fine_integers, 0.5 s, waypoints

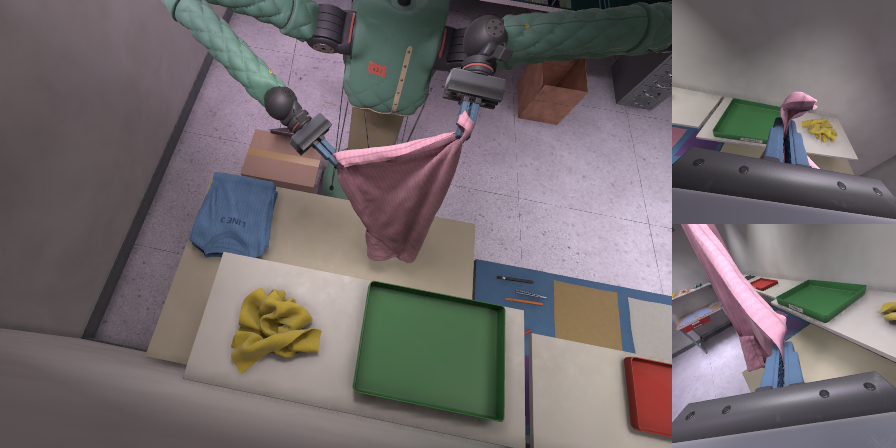R 635 -112 596, 49 81 -31, 85 -53 -4, 4. L 660 154 826, 95 -6 -31, -6 -100 1, 5. Camera 1159 -45 1434, -38 -3 -93, -18 98 4
63527,-11163,59650,-18954,-10206,-13429,395,66037,15394,82561,25042,-671,18224,467

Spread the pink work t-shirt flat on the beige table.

63306,-11848,62003,-19163,-10241,-13369,0,65382,17293,81099,25209,-608,18125,0
